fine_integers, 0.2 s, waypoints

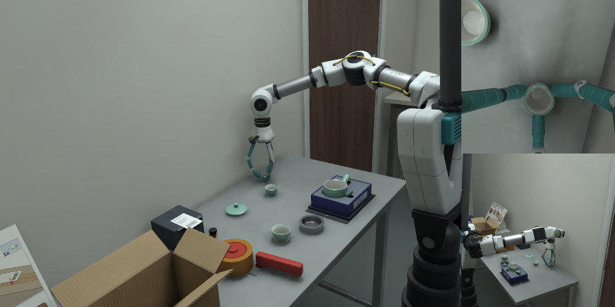R 672 -18 830, 0 1 -100, 96 -26 0, 32, tips 0 -22 199, 20 12 199, -19 12 199. Base. Camera -366 1023 1529, 71 -60 -38, -67 -74 -8
67210,-1791,83019,-24951,-19037,-97,3228,0,-2194,19902,1986,1198,19893,-1930,1152,19900,0,0,0

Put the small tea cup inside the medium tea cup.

66060,-1053,86286,-25454,-18368,-13,1719,0,-1443,19697,1186,598,19592,-1130,552,19600,-3,-3,0
